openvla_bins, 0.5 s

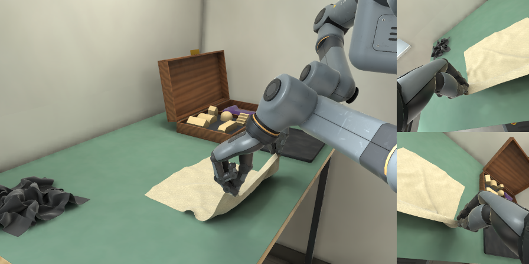R 210 46 929, 5 96 28, -69 -16 71, 0, tips 16 39 124, 24 51 125, 6 49 125, -14 43 56. L 74 114 706, 6 95 32, 94 5 -33, 0, tips 18 -45 123, 24 -53 126, 6 -43 122, -14 -43 56. Base. Camera 1224, 4 -94 -34

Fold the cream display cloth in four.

110 116 138 113 145 119 0 128 128 128 128 128 128 128 128 128 128 128 128 108 113 139 123 123 106 0 128 128 128 128 128 128 128 128 128 128 128 128 128 128 128
